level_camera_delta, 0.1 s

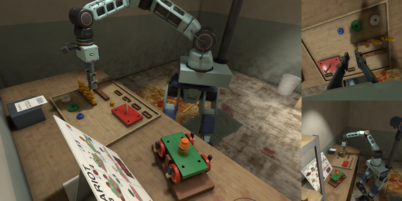R -259 392 699, 0 100 -1, -66 0 75, 24. Base. Camera 535, 3 56 83, 100 -4 0

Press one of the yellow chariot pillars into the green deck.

R487511512500499501500
